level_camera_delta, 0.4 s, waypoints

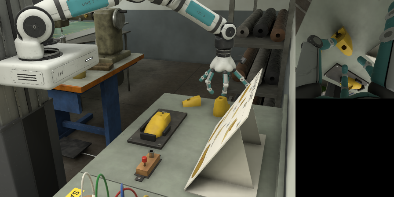R 302 451 1170, 0 100 0, -59 0 -81, 71, tips 0 -44 147, 113 -36 129, 26 35 146, -26 35 147, -113 -36 129. Camera 568, -1 38 92, 100 4 0

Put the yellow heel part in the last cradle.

R499516499500499500490t500505499i499500501m499498500r503497498l501500501
